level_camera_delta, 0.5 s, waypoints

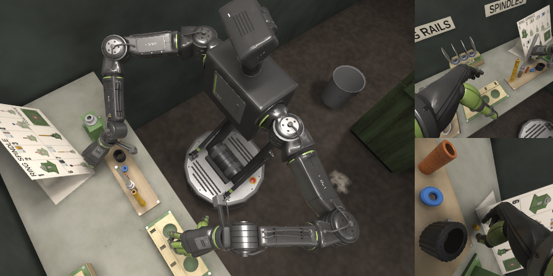R -416 1171 416, -43 87 24, -49 0 -87, 17, tips 15 24 125, 15 70 126, 6 43 74, -10 40 66, -22 39 60. L -14 915 112, -19 90 39, 90 0 44, 96, tips 15 12 123, 21 -106 124, 4 -106 125, -13 -107 122, -28 -104 102. Base. Camera 2005, 4 91 41, 100 -5 0

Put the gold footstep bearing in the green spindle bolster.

R499519497500500500499t500500500i500499500m500500500r500500500l500501499 L500500500500500500500 B501500500
